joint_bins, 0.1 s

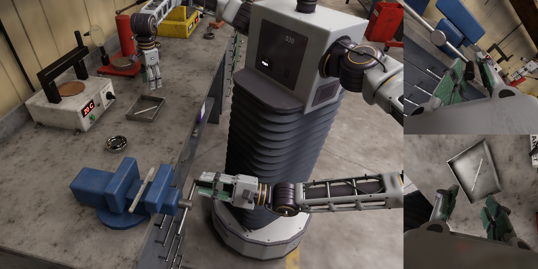R joints 122 72 -120 120 -81 86 -137, 473 -321 141, 0 0 -100, 3 -100 0, 60. L joints 62 79 -101 120 70 31 -125, 534 200 72, 71 -71 0, -34 -34 87, 30. Torso joints 346. Camera 801 605 685, -40 -64 -66, -85 52 1

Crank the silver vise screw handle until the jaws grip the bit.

128 128 128 128 128 128 128 136 128 128 128 128 128 128 128 0 128
